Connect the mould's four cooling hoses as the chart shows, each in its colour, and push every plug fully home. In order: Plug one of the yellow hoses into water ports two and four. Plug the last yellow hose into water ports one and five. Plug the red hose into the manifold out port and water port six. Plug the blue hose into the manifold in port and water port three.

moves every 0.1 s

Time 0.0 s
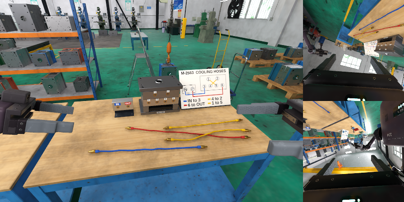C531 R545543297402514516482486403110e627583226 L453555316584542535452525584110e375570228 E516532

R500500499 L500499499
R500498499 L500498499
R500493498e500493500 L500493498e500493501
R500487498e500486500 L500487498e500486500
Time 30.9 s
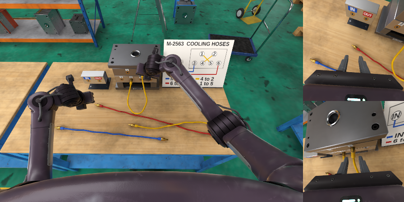C556 R490641382474582551595531499032e560604287 L418652347489589544597499525032e421621244 E500556

R529492455500508498500 L518495495500499500500
R544500464500515497500e524519472 L532492493
R557506475500522496500e527513475 L544489491500498500500
R563511481499525496500e527509477 L551489490500497500500
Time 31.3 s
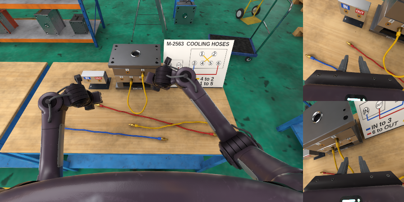C556 R505639368486582555595527483032e571613275 L428650346489589544597499526032e429624244 E500556

R564513482499527496500 L555490489500497500500
R563514481498528495500 L556493487500497500500
R562514479498527495500 L557497487500497500500
R561514479497527496500 L556500487500498500500
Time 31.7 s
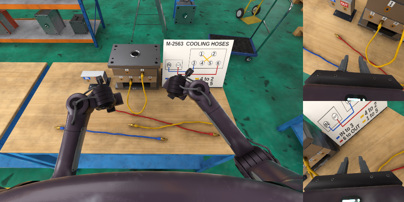C556 R535646359517583553579520442032e581616264 L455646340486589544595499531032e433625244 E500556

R562515479497528496500 L557502488500498500500
R561515478497528496500 L557503488500497500500e509498521
R561514478496528497500 L557503488500497499500e516498522
R560514478495527498500 L556504487500496499500e518496522
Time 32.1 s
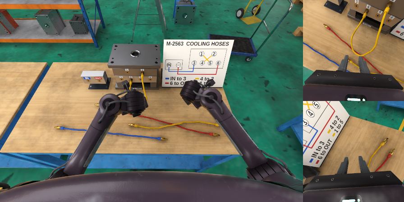C556 R562652350540584536549513414032e587617255 L481647335484589543593499536032e435624252 E500556

R558514477495527498500 L554507487500494499500e520495524
R556514477496526498500 L546515489499488499500
R553515478496524499500 L535524490498480499500
R549516480497522499500 L522530492499476499500
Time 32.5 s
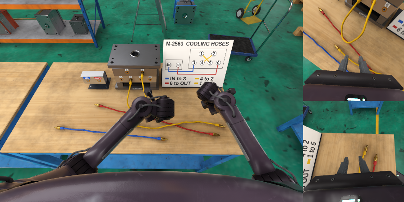C556 R587659340551585511512506401032e588617250 L501654330476589538584500554032e444621262 E500556

R545518481497519500500 L511531494499475499500
R542518482497516500500 L504526496499479498500
R538518483498515500500 L501518497500485498500
R535518485498513500500 L499510497500492499500
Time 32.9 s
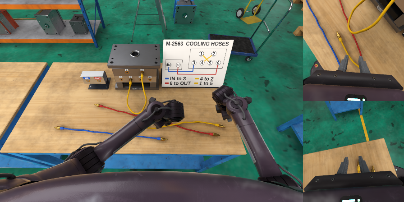C556 R607668333551586494485502401032e590617247 L504666329467590528563500578032e448619266 E500556

R533518486498511500500
R526515489499509500500
R517510492500506500500
R508504495500503500500 L499499499500500500500
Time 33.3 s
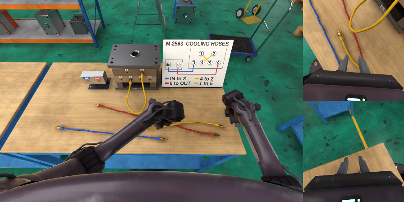C556 R618675328549586485472500404032e591616247 L504667329466590527561500579032e448619266 E500556

hold
R499499499
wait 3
L499500499
R498498500 L497500499
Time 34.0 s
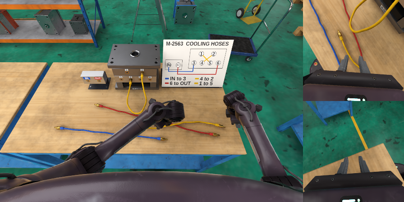C556 R619676328549586484470500405032e591616247 L505667329466590527561500579032e449619267 E500556

hold
hold
R498499499
hold
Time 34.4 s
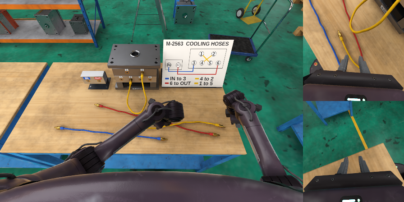C556 R619675328549586484470500405032e591616247 L504667329466590527561500579032e448619266 E500556

B500502500
B500512500
B501528500
B503541500
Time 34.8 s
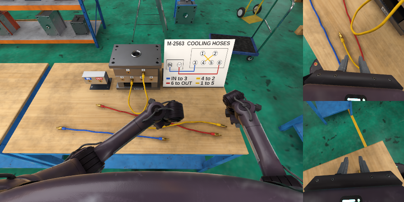C556 R617676328549586484470499405032e586616247 L503667329465590527561500579032e443619266 E500556

B503547500
B503545500
B502535500
B501518500
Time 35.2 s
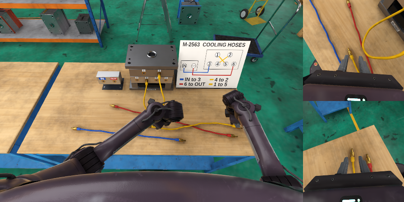C556 R620675328550585484470500405032e595616246 L505667328467590527561499579032e452619266 E500556

hold
hold
hold
hold
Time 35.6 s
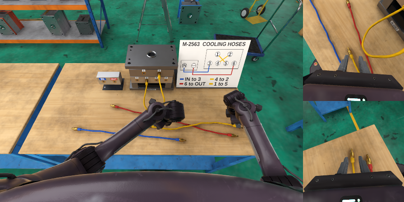C556 R618676328549586484470500405032e590616247 L504667329466590527561500579032e447619267 E500556

hold
hold
hold
hold
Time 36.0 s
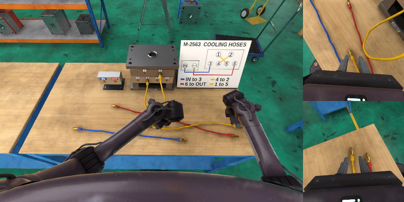C556 R619675328549586484470500405032e592616247 L504667329466590527561500579032e449619266 E500556

hold
L499500499500499500500
L498505498500492500500
L498510497500485499500
